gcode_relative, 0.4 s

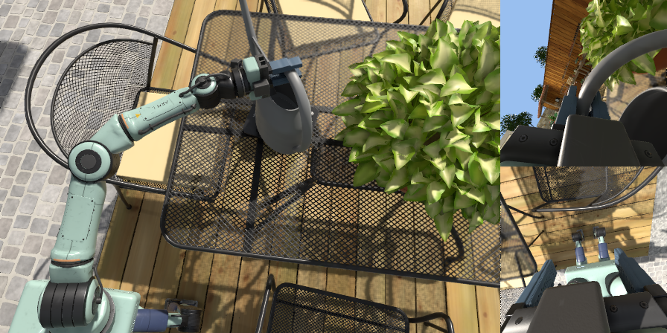R 297 16 1103, 0 0 -100, 0 -100 0, 94. L 365 770 1053, 92 40 3, 12 -20 -97, 23. Camera 333 284 1696, -6 33 -94, 99 14 -1

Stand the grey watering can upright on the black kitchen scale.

T2 G91 G1 X-0.3 Y-0.2 Z-4.8 A-0.2 B-0.1 C-0.5 S0.0
